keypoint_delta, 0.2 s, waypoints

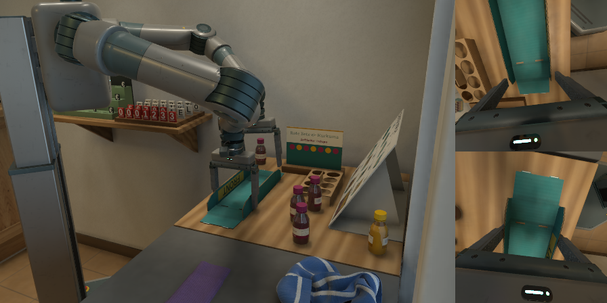R 4 541 1111, 1 100 0, -90 1 44, 123. L 107 496 1333, 10 99 -5, -89 12 45, 128. Base. Camera 561, -1 32 95, 100 4 0

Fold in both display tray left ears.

R499504499495502503502500499 L509507495500500501500501501 B500500500
